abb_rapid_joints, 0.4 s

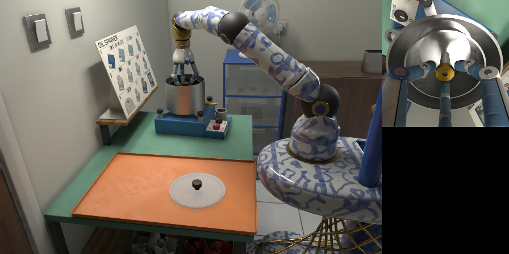R joints 8 48 -52 62 37 84 -44, 537 -308 203, 0 0 -100, 99 -15 0, 36, tips 0 -26 146, 23 13 147, -23 13 147. Torso joints 450. Base. Camera 277 889 594, 18 -88 -44, -98 -18 -4
MoveAbsJ [7.7,48.5,-52.2,62.3,36.6,84.2,-43.7], vmax, fine, tool0;
g_MoveTo 36.4;
Set_thumb [0.0,-26.3,146.4];
Set_index [22.7,13.1,146.8];
Set_middle [-22.8,12.9,147.1];
Set_torso [450.2];
Set_base [0.0,0.0,0.0];

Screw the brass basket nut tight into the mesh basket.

MoveAbsJ [11.5,45.5,-42.7,62.1,29.4,82.2,-93.6], vmax, fine, tool0;
g_MoveTo 32.2;
Set_thumb [0.0,-24.3,146.4];
Set_index [19.7,11.1,146.8];
Set_middle [-18.8,10.9,147.1];
Set_torso [451.0];
Set_base [0.0,0.1,0.0];
